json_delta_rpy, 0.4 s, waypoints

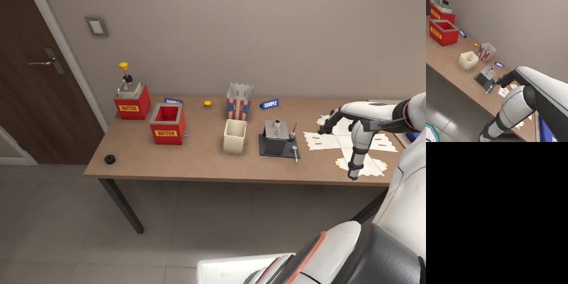R 380 -232 1119, 0 0 -100, 100 0 0, 136, tips 21 -16 175, 33 148 177, 9 149 178, -14 57 94, -30 55 85. Base. Head -4 47. Camera 18 148 1565, 68 -5 -73, -7 -100 0

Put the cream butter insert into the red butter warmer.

{"arm": {"position": {"x": 0.7, "y": 0.9, "z": -0.2}, "thumb": {"thumb_x": -0.1, "thumb_y": 0.3, "thumb_z": 0.1}, "index": {"index_x": -0.2, "index_y": 0.7, "index_z": -0.3}, "middle": {"middle_x": 0.1, "middle_y": 0.0, "middle_z": 0.0}, "ring": {"ring_x": -0.1, "ring_y": 0.1, "ring_z": -0.1}, "little": {"little_x": 0.7, "little_y": 0.9, "little_z": -0.6}}, "base": {"forward": 37.8, "left": 52.3, "turn_left": -3.5}}
